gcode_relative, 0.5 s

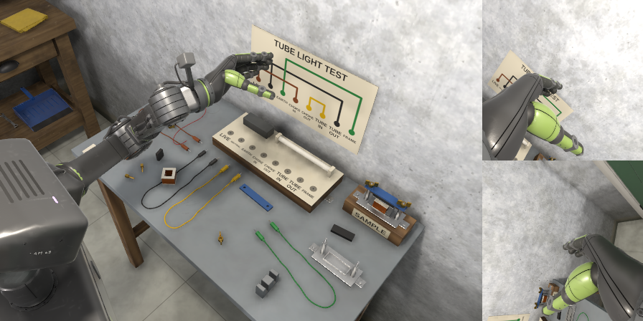R 433 -393 373, 75 66 -7, 60 -72 -35, 96, tips 15 -12 123, 21 106 124, 4 106 125, -13 107 122, -28 104 102. L 564 207 508, 86 -49 -13, -50 -86 -7, 96, tips 15 12 123, 21 -106 124, 4 -106 125, -13 -107 122, -28 -104 102. Base. Camera 153 -383 1048, 33 57 -75, 87 -50 1

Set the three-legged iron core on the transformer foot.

T1 G91 G1 X-2.2 Y2.1 Z1.5
T2 G91 G1 X-2.5 Y2.3 Z0.7
M100 (base) 25.0 -29.8 -1.3
